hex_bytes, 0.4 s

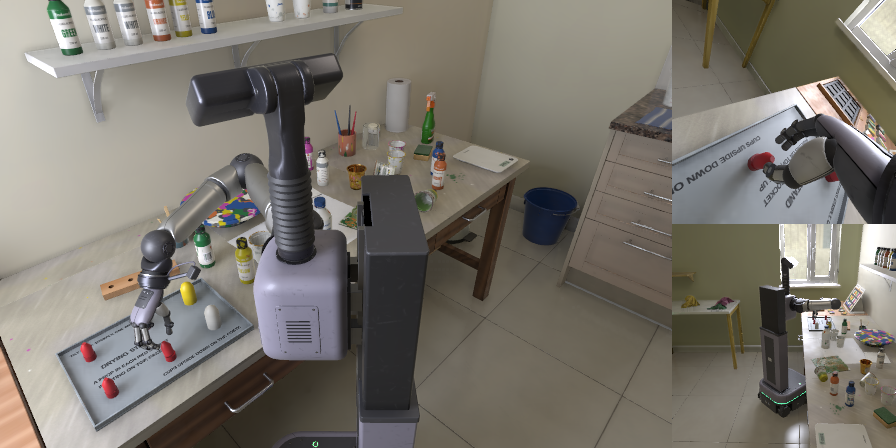R -395 712 640, 17 99 -2, -47 7 -88, 28, tips 13 20 104, 20 61 105, 5 61 104, -8 34 54. Base. Camera 784, -1 55 83, 100 2 0

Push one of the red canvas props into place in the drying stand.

7DE8059067A582475690D800800800800800800800800800800800800800800800
